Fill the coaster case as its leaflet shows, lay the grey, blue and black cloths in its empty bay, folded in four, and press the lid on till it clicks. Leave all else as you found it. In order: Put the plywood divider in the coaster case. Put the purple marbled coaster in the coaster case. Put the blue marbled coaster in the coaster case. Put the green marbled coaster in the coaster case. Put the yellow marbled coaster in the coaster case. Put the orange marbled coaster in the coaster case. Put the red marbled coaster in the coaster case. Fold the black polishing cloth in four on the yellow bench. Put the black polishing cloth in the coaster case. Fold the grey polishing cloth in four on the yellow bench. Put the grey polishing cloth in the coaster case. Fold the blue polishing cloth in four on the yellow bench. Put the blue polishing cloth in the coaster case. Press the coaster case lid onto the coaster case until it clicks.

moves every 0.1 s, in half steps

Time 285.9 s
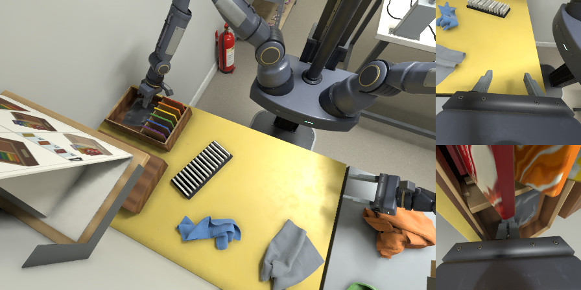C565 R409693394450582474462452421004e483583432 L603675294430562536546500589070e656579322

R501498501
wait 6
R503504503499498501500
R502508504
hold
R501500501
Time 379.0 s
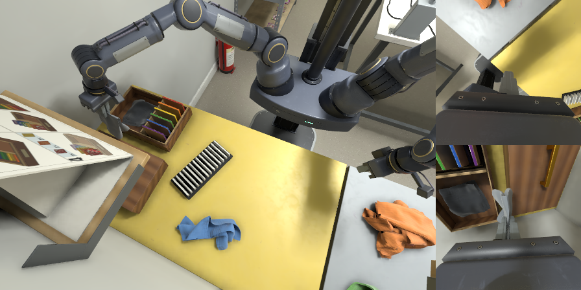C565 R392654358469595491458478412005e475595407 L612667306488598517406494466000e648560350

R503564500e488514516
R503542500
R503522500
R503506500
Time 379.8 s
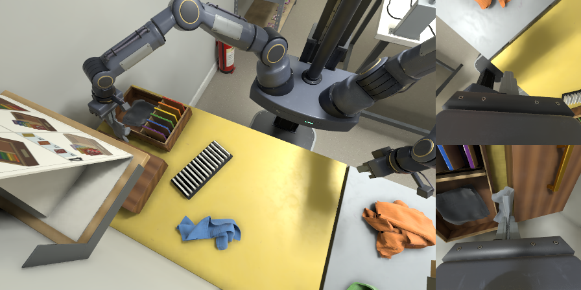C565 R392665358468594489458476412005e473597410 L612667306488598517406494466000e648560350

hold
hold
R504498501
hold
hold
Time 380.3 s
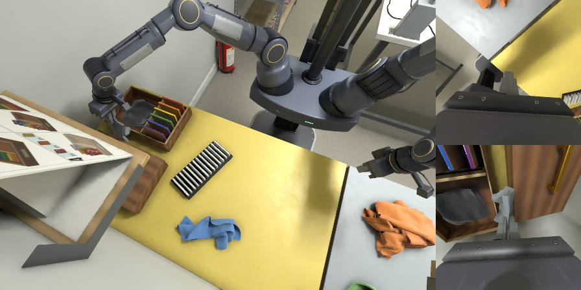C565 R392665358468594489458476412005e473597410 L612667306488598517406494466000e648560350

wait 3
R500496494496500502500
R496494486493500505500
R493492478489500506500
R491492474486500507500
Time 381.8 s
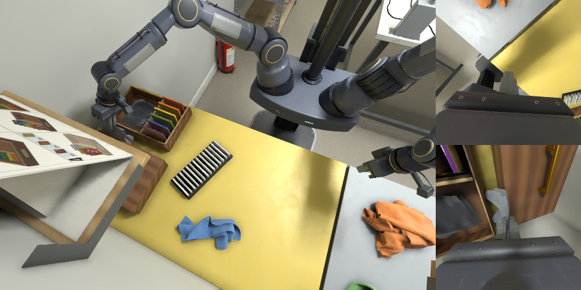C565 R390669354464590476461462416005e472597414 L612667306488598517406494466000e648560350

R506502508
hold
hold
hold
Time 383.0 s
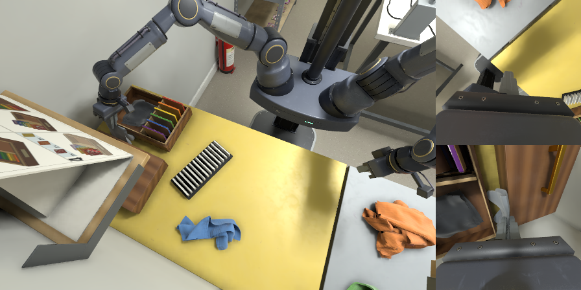C565 R391670355465590475461462416005e472597415 L612667306488598517406494466000e648560350

R508500512499500499500
R511502521
R513504525499500499500
R515506529499500499500
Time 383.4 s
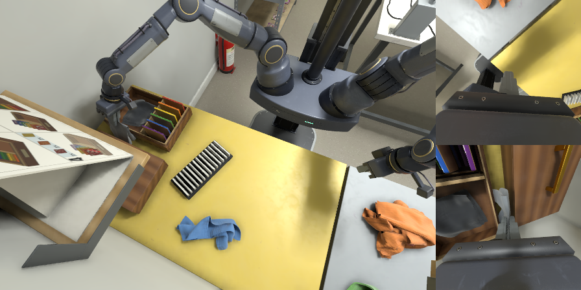C565 R393671359466591475460462416005e473595418 L612667306488598517406494466000e648560350

R515506529497500497500
R515506529496500499500
R514510526
R514512526497498500500
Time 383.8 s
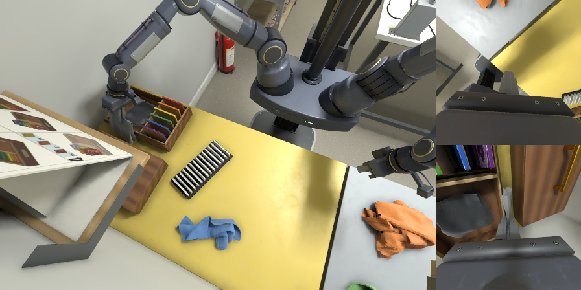C565 R395673364467590473460460417005e474593423 L612667306488598517406494466000e648560350

R514512526497498500500
R512512526
R512514526497500500500
R513514525
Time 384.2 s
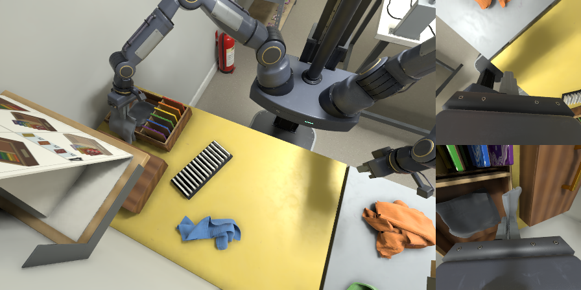C565 R397677370467590471461459418005e475592427 L612667306488598517406494466000e648560350

R513514525497500500500
R513514525497498500500
R511518523496498499500
R511518523496500499500
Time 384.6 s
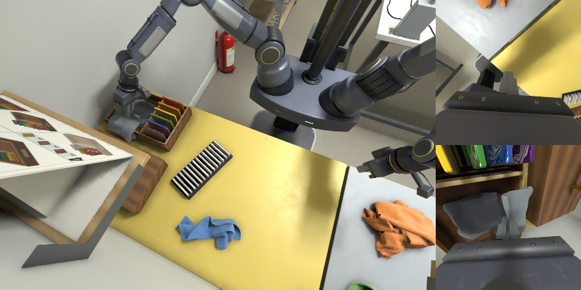C565 R399680374467589468461457418005e476592431 L612667306488598517406494466000e648560350

R511518523
R513518522497500500500
R510518522496498502500
R511516523
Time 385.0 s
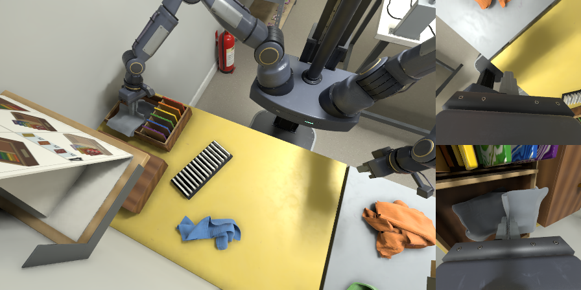C565 R401684378467588467462455419005e476592436 L612667306488598517406494466000e648560350

R513514525
R513514525497500500500
R513514525
R514514526
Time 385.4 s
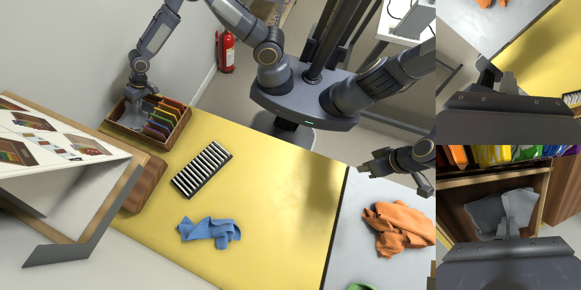C565 R403688383467588465462454420005e477593440 L612667306488598517406494466000e648560350

R513512525499498499500
R513510528497498497500
R515506529
R515504529497500500500
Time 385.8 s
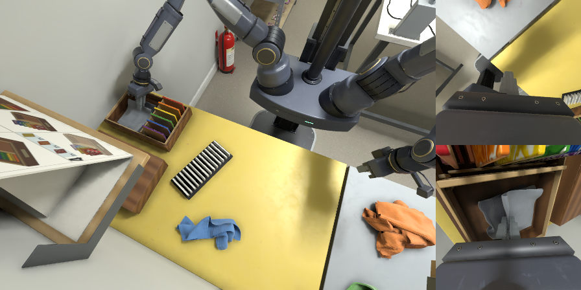C565 R405690389469588464462453420005e478593444 L612667306488598517406494466000e648560350

R514504526497500500500
R511504523
R510502516497498500500
R505500510
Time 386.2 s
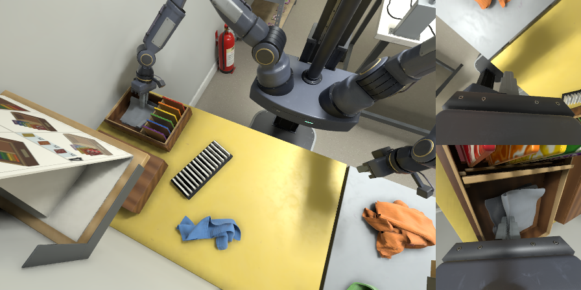C565 R407691393469587461463451421005e480594449 L612667306488598517406494466000e648560350

R503498505500500500500
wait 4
R501498501500500500511
hold
hold
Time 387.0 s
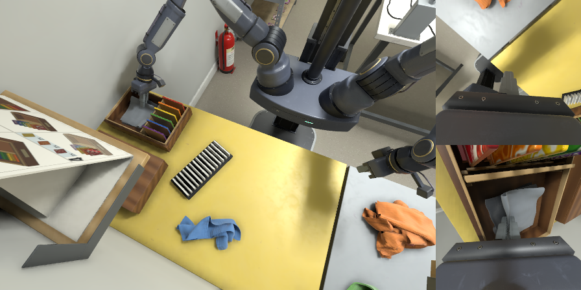C565 R407691394469587462462452421005e480594449 L612667306488598517406494466000e648560350

hold
hold
hold
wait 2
R508490509
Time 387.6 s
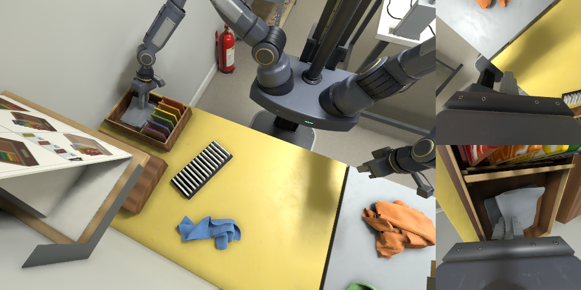C565 R407691394469587462462452421016e480594449 L612667306488598517406494466000e648560350

R511482518503500500500
R513468522507500498500
R513456519510500495500
R513448512511500494500
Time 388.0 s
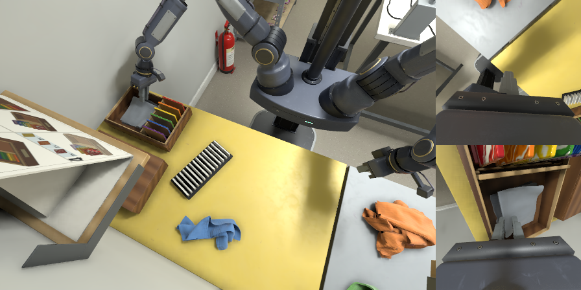C565 R409686397470589466462456419016e483589449 L612667306488598517406494466000e648560350

R513446503512502492500
R511446494511504491500
R511446488508506491500
R512446487508506491500
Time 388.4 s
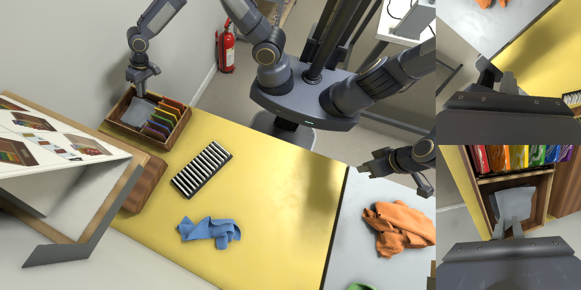C565 R411675397475593473457464417016e487582444 L612667306488598517406494466000e648560350

R513446485508504491500
R513446485508504491500
R513448485508504491500
R516450479508506491500
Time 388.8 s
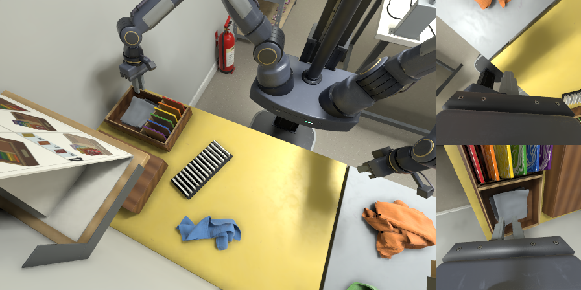C565 R414665393480596479452472417016e490578439 L612667306488598517406494466000e648560350

R517452472506506490500
R518456468505506488500
R516458466505506488500
R518458465505506488500
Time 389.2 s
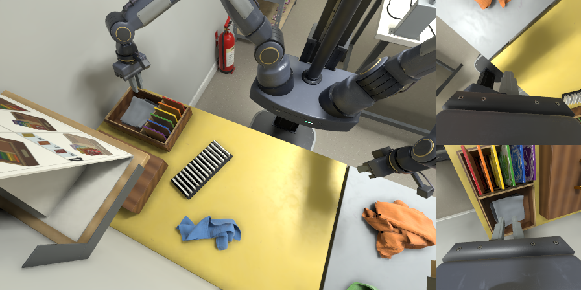C565 R417655387487598484447480418016e490577435 L612667306488598517406494466000e648560350

R518460465505504488500
R514466472504504490500
R512476481
R508486491500502497500
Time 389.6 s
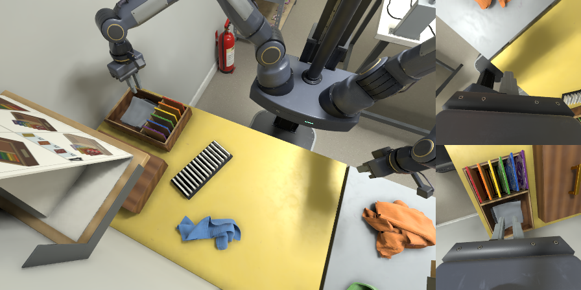C565 R420649381493599487443486419016e488578431 L612667306488598517406494466000e648560350

hold
hold
hold
hold
R516498488500504497500
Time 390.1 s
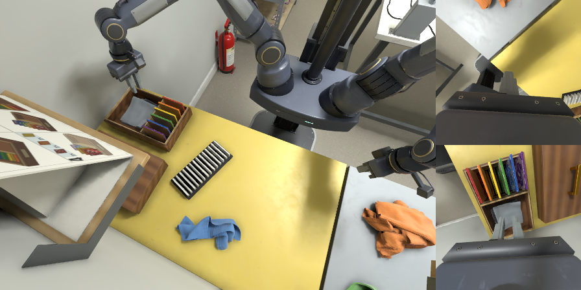C565 R420648381494599487443486419016e488578431 L612667306488598517406494466000e648560350

R532498473500510497500
R551500454500518497500
R566500444498524496500
R573498436498524493500
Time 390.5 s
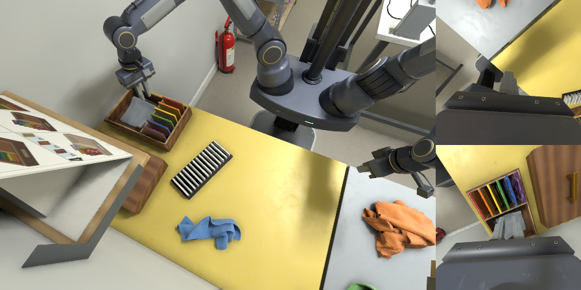C565 R431649370495599487432487428016e491575429 L612667306488598517406494466000e648560350

R575498433498524493503e512490487
R574500435498524493500e508492485
R574500435498526493500e507492483
R574500435498526493500e506492478
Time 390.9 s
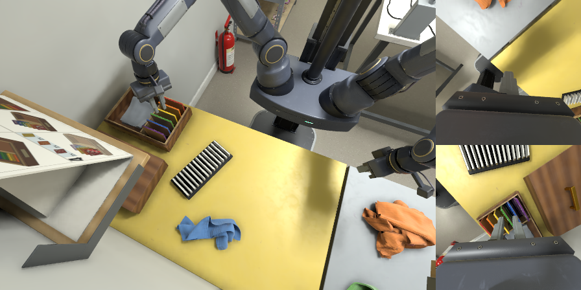C565 R446649357497599487420490441019e493573426 L612667306488598517406494466000e648560350

R573500436500526494500e503496479
R574500435498526493500
R574500435497524495500
R573500436497524495500
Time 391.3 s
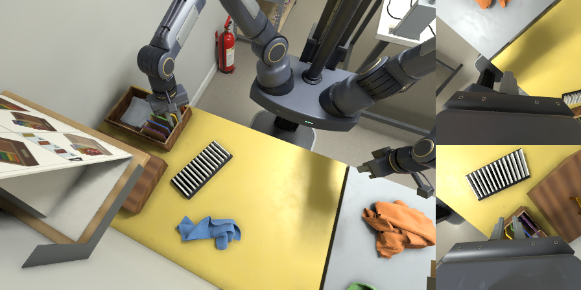C565 R459649345499599486411493455019e494572421 L612667306488598517406494466000e648560350

R568500438498526493503
R556506437497528495500
R537514440496530496500
R527518439494532498500
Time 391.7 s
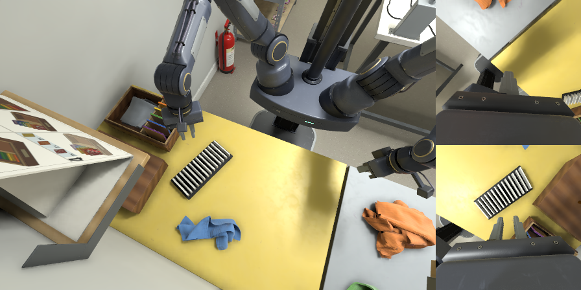C565 R471652330499599484403496476022e493573413 L612667306488598517406494466000e648560350

R522518439494534498500
R522518439494534498500
R522520439494534498500
R522520439494534498500
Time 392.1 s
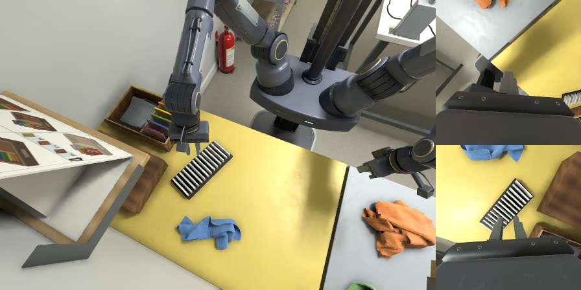C565 R475656317497598481400497500022e492576404 L612667306488598517406494466000e648560350

R523520438494534498500
R522518439494534498500
R522518439494534498503
R518520441493532499500
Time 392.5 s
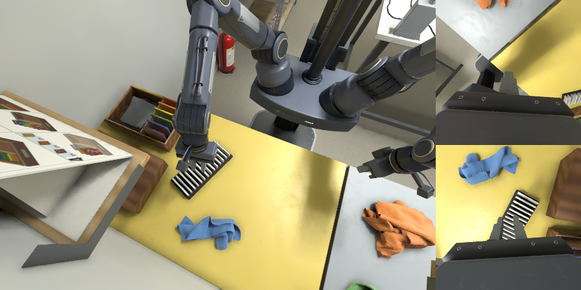C565 R480660304494598479403499524022e493579393 L612667306488598517406494466000e648560350

R513526437494534500500
R495536437494534500500e502538438
R476548436495532503500
R466556435495532503500
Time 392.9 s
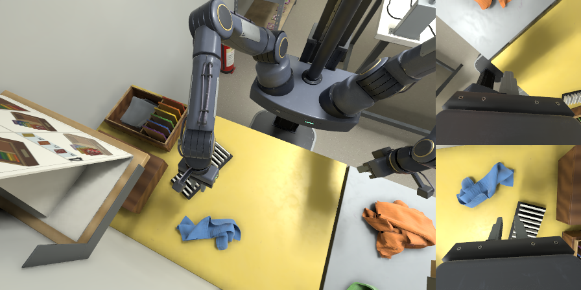C565 R478667292489597477410500544025e494586380 L613667306488598517406494466000e648560350

R466556433495534503500
R465556431495534503500
R466554435495532503500
R473544449495526503500
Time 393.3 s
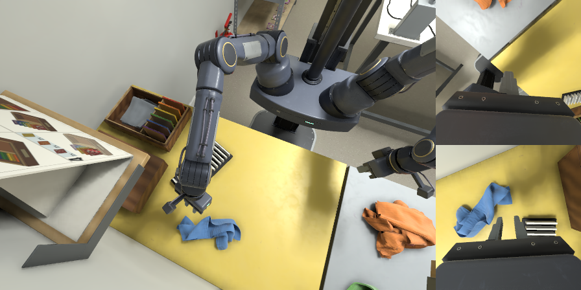C565 R471680277481596478425500566025e496600365 L612667306488598517406494466000e648560351

R479530463496520504500
R487514481
R497504495499504501500
hold
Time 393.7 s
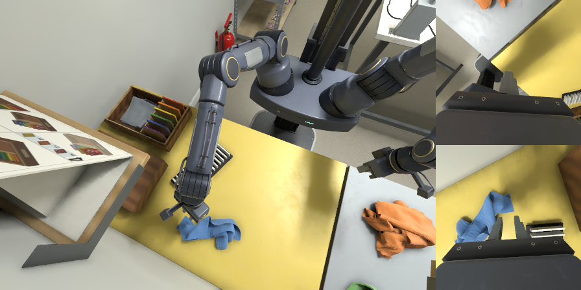C565 R468683273478595479430500571025e498606359 L613667306488598517406494466000e648560351

hold
hold
R496508499
R491518495
R488530489
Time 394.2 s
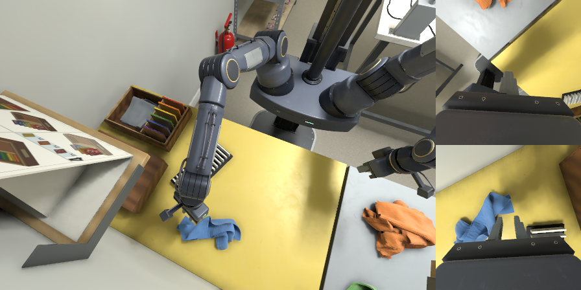C565 R468685272478595478430500571025e498608358 L613667306488598517406494466000e648560350

R485536487
R485542487
R487542488
R490534491
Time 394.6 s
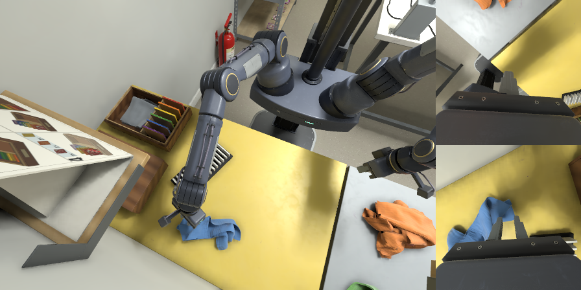C565 R465694269478595479430500571025e498617354 L613667306488598517406494466000e648560350

R493524496
R496512499
hold
hold
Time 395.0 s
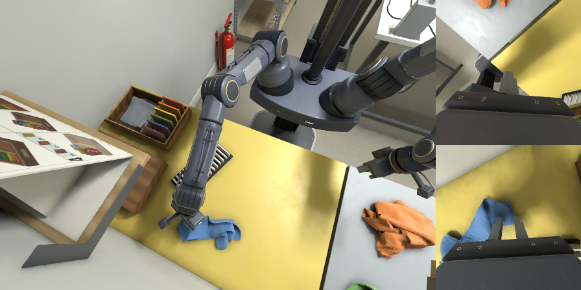C565 R463697268478595478430500571025e498620353 L613667306488598517406494466000e648560351

hold
hold
R501500501
hold
R500502500
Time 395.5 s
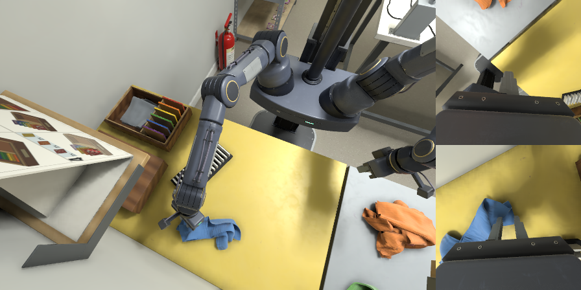C565 R464698268478595478430500571025e499620353 L613667306488598517406494466000e648560351

R500504500
R501504501500500500492
R500500503
R500500503
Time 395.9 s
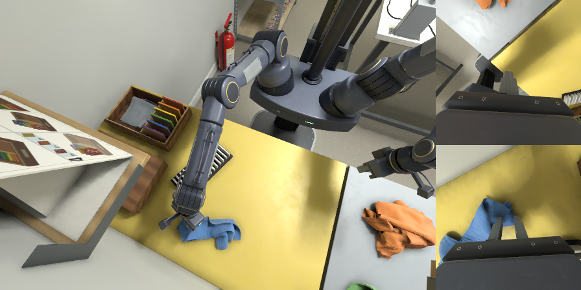C565 R463698268478595478430500571025e499621353 L613667306488598517406494466000e648560350

R499502501500500500490
hold
hold
R500502503500500500495
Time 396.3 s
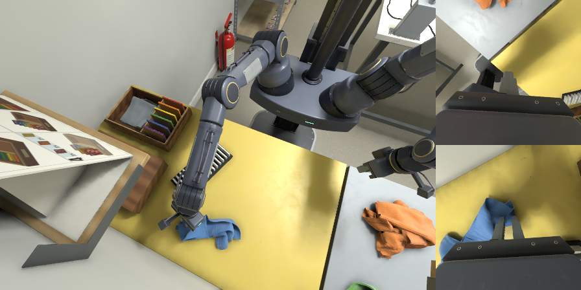C565 R463698268478595478429500571010e499622353 L613667306488598517406494466000e648560350

R500504503
hold
hold
R500504503500500500495
R500504503500500500495
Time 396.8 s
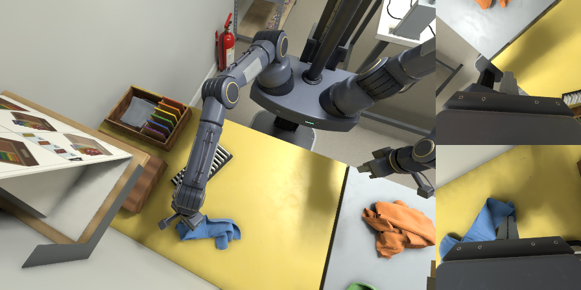C565 R463698268478595478429500571001e499622353 L613667306488598517406494466000e648560350

hold
hold
hold
hold
R501502501
hold
R501504501
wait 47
R503490503
R506480505
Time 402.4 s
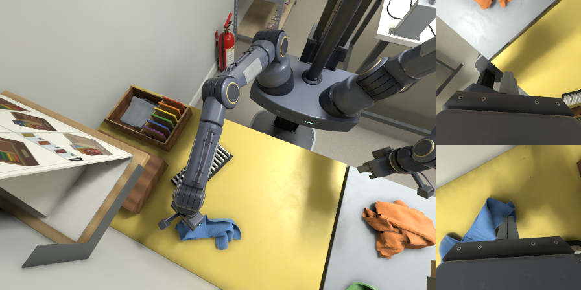C565 R463698268478595478429500571000e499621353 L613667306488598517406494466000e648560350

R507470507
R507472507
R503480505
hold
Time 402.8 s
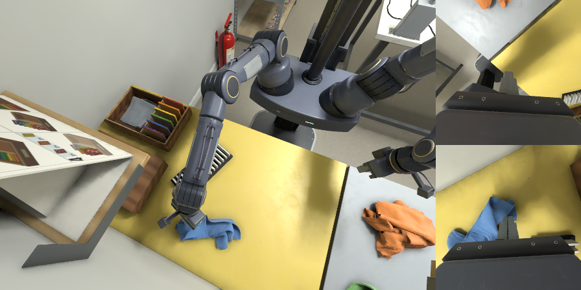C565 R464693268478595478429500571000e499617354 L613667306488598517406494466000e648560351

hold
hold
hold
R505502497500492500540
R509508492499486499500
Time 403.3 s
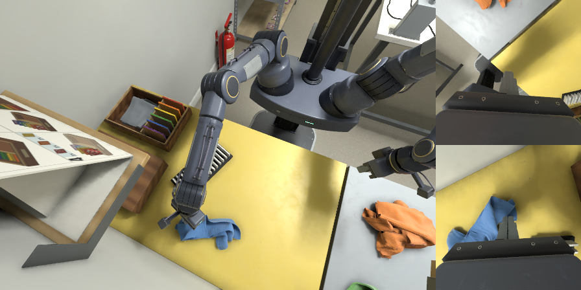C565 R465694268479595478427500568000e499617354 L613667306488598517406494466000e648560351

R508518494499488499500
R504522498
R503514500
hold
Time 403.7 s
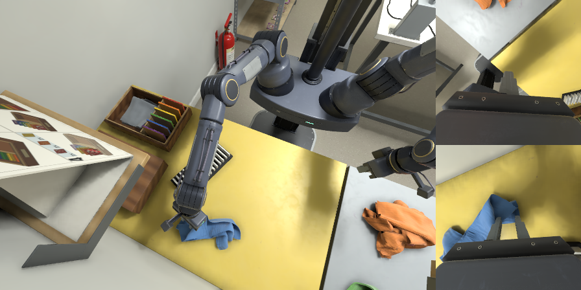C565 R466697267480595476425501566036e498620354 L613667306488598517406494466000e648560351

R501498501
hold
hold
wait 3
R500500500
